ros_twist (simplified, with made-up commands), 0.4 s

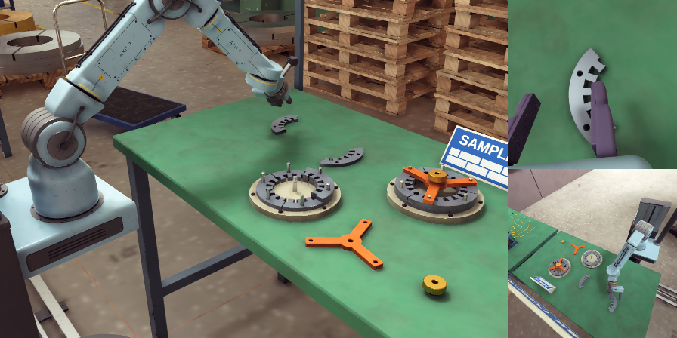R 735 -67 88, 73 26 -63, 34 -94 0, 53. Base. Camera -343 -1116 636, 59 66 -46, 74 -68 -2

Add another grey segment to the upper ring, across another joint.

twist: {linear: {x: -0.003, y: -0.003, z: -0.060}, angular: {x: 0.00, y: 0.00, z: 0.00}}
gripper: {position: 0.053}
cmd_vel: {linear: {x: 0.000, y: 0.000}, angular: {z: 0.000}}
